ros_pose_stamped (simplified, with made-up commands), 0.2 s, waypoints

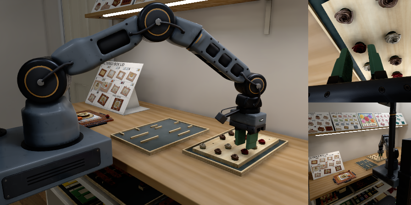R 545 -308 858, 0 0 -100, 18 98 0, 30. Base. Camera -180 -663 1165, 66 71 -22, 73 -68 -1
pose: {position: {x: 0.5445, y: -0.3076, z: 0.8580}, orientation: {x: 0.092, y: 0.996, z: 0.000, w: 0.001}}
gripper: {position: 0.0298}
base: {forward: 0.0000, left: 0.0000, turn_left: 0.000}

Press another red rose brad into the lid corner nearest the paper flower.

pose: {position: {x: 0.5445, y: -0.3075, z: 0.8416}, orientation: {x: 0.092, y: 0.996, z: 0.000, w: 0.001}}
